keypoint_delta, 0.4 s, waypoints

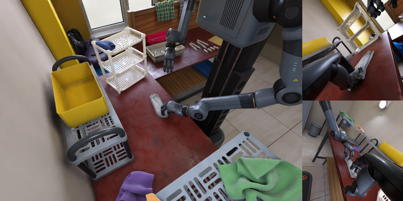R 111 612 815, -5 97 -25, -21 -26 -94, 52, tips 17 13 124, 27 81 125, 6 81 125, -16 81 121. L 67 720 546, -47 86 22, 78 51 -36, 4, tips 17 -35 124, 24 -56 125, 6 -55 126, -13 -48 121. Base. Camera 743, -2 75 66, 100 3 0

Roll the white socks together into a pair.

R500500499501501505499499496t500500500i500500500m500500499r500500500 L493475472516506505524513506t502487496i499510496m500507497r500501500 B500500500
